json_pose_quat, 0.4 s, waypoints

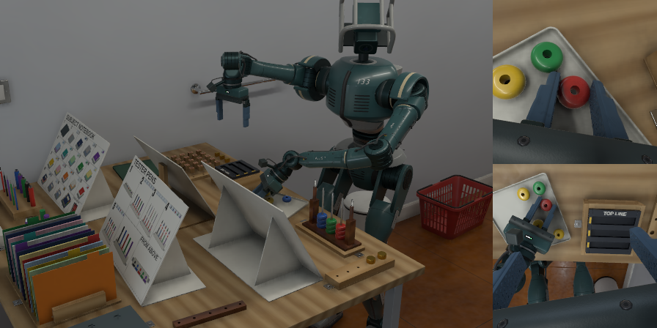R 544 -202 306, -1 0 -100, 0 -100 0, 110. L 541 -119 20, 52 -48 -70, -67 -74 1, 32. Base. Camera 2068 1184 994, -70 -61 -38, -65 76 -1
{"right": {"position": [0.544, -0.202, 0.306], "rotation": [0.001, -1.000, 0.000, 0.003], "gripper": 0.110}, "left": {"position": [0.541, -0.119, 0.020], "rotation": [0.142, 0.861, -0.331, 0.359], "gripper": 0.032}, "base": [0.000, 0.000, 0.000]}

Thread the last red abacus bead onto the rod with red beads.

{"right": {"rotation": [0.000, -1.000, 0.000, 0.000]}, "left": {"position": [0.542, -0.105, 0.060], "gripper": 0.024}}
